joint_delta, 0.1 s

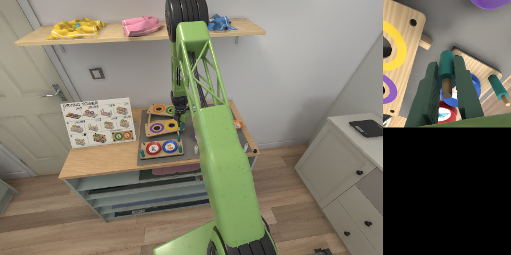R joints 8 51 111 0 18 53, 808 -103 115, 1 0 -100, -87 -49 0, 19. Torso joints 816. Base. Camera 15 162 921, 66 -28 -69, -39 -92 0

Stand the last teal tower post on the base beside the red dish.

R464502469502531445490 B500500500
